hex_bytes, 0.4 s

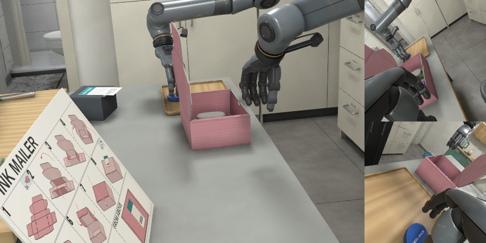R -53 495 1653, -1 100 -2, 32 -1 -95, 73, tips 17 2 124, 28 91 125, 6 92 125, -17 92 121. L 165 405 1189, 0 100 0, 31 0 -95, 31, tips 17 -23 124, 26 -71 124, 6 -71 124, -15 -71 121. Base. Camera 1321, -2 35 94, 100 7 0

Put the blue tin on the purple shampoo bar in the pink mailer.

8078059378008008003AC800800800800800800800800800800800800800800800800800800ACF800800800800800800800800800800800800800800800
